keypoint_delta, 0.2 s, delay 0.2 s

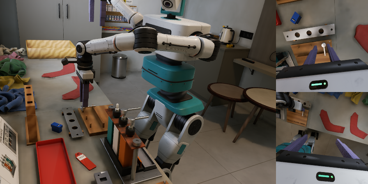R -201 168 1260, 0 100 0, -54 0 84, 128. L -205 504 985, -1 100 0, -43 0 90, 44. Base. Camera 1362, 4 40 92, 99 -10 0

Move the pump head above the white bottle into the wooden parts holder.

R500500500 L548414430500500501500499501 B500500500
